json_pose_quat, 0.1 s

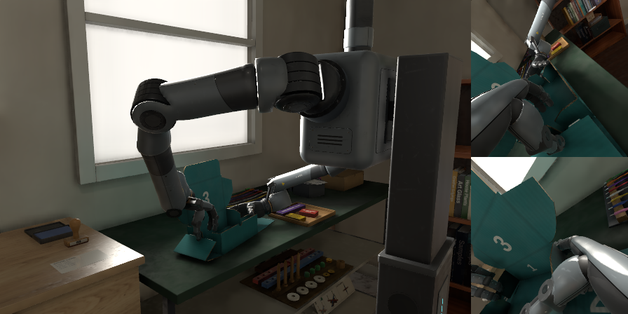R 547 -146 847, -15 97 -20, 98 11 -17, 96, tips 35 -31 113, 31 121 116, 6 117 123, -12 33 67. L 503 57 868, 3 -13 -99, -12 98 -14, 56, tips 17 -11 123, 27 -84 124, 6 -84 125, -13 -40 67. Base. Camera -291 869 1296, 63 -76 -16, -77 -63 0
{"right": {"position": [0.547, -0.146, 0.847], "rotation": [0.514, -0.553, -0.541, -0.371], "gripper": 0.096, "thumb": [0.035, -0.031, 0.113], "index": [0.031, 0.121, 0.116], "middle": [0.006, 0.117, 0.123], "ring": [-0.012, 0.033, 0.067]}, "left": {"position": [0.503, 0.057, 0.868], "rotation": [0.011, -0.061, 0.996, -0.068], "gripper": 0.056, "thumb": [0.017, -0.011, 0.123], "index": [0.027, -0.084, 0.124], "middle": [0.006, -0.084, 0.125], "ring": [-0.013, -0.040, 0.067]}, "base": [0.000, 0.000, 0.000]}

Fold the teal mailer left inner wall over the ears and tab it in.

{"right": {"position": [0.545, -0.142, 0.839], "rotation": [0.503, -0.548, -0.550, -0.379], "thumb": [0.020, -0.028, 0.116], "index": [0.030, 0.118, 0.118], "ring": [-0.013, 0.033, 0.067]}, "left": {"position": [0.503, 0.059, 0.896], "rotation": [0.010, -0.061, 0.996, -0.069], "gripper": 0.055, "thumb": [0.017, -0.012, 0.123], "index": [0.027, -0.083, 0.124], "middle": [0.006, -0.083, 0.124]}, "base": [0.000, 0.000, -0.001]}
